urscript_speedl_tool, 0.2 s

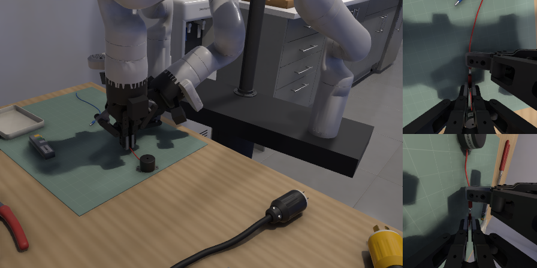R -142 381 693, -72 54 -44, -37 -83 -42, 5. L -125 379 637, -4 99 14, 80 -5 60, 4. Camera 418, 3 49 87, 100 -7 0

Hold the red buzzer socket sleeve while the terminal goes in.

speedl(in_tool([0.017, -0.001, 0.000, 0.00, 0.00, 0.00]), a=5) # right
rq_move(255) # right
speedl(in_tool([0.005, -0.002, 0.001, 0.00, 0.00, 0.00]), a=5) # left
rq_move(255) # left
